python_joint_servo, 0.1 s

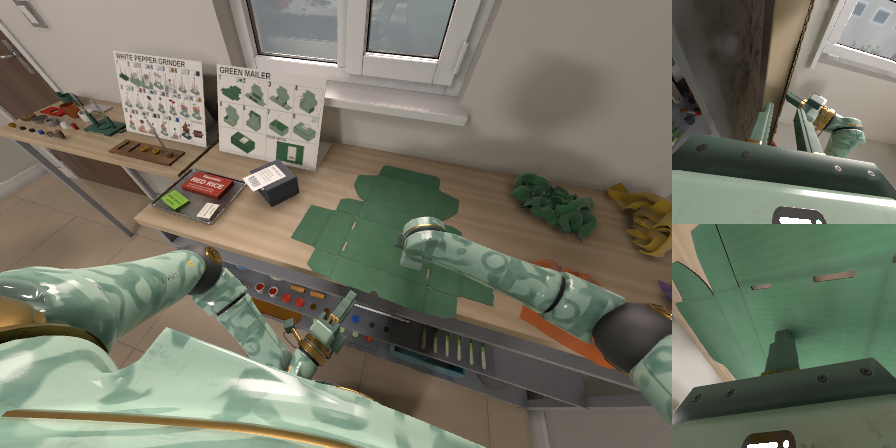R joints 60 21 -85 93 54 -91 16, 518 -67 18, 51 -1 -86, -86 2 -51, 0. L joints 47 20 -132 99 -22 -120 73, 333 49 4, 94 -35 1, 0 1 100, 30. Torso joints 383. Base. Head 17 52. Camera 123 23 563, 59 18 -78, 29 -96 0
right.servo_j([1.053, 0.374, -1.483, 1.624, 0.945, -1.583, 0.272])
right.gripper.move(0.000)
left.servo_j([0.823, 0.355, -2.297, 1.720, -0.391, -2.091, 1.280])
left.gripper.move(0.030)
torso.move(0.383)
base.move(0.000, 0.000, 0.000)
head.move(0.299, 0.899)

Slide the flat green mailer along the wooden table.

right.servo_j([1.011, 0.403, -1.498, 1.737, 0.949, -1.669, 0.363])
left.servo_j([0.823, 0.356, -2.296, 1.721, -0.390, -2.092, 1.279])
head.move(0.296, 0.899)
